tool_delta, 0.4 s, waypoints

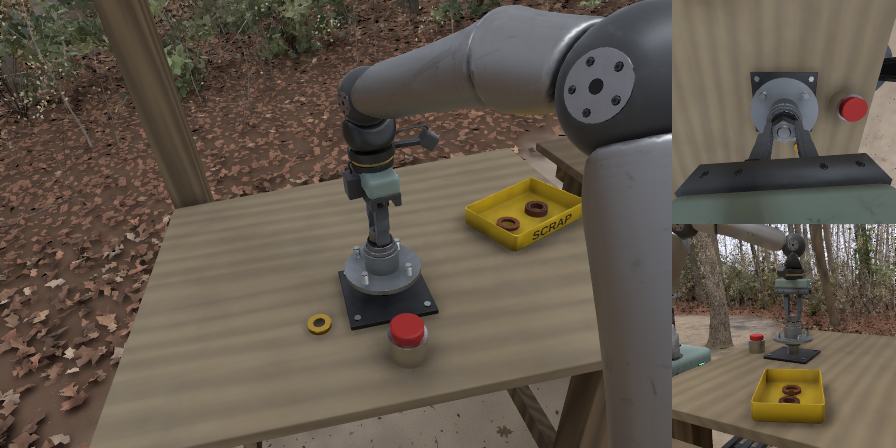R 18 401 583, 0 100 0, 23 0 -97, 29. Base. Camera 539, -7 54 84, 99 13 0

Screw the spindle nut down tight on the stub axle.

R500501500500500593491 B500500500
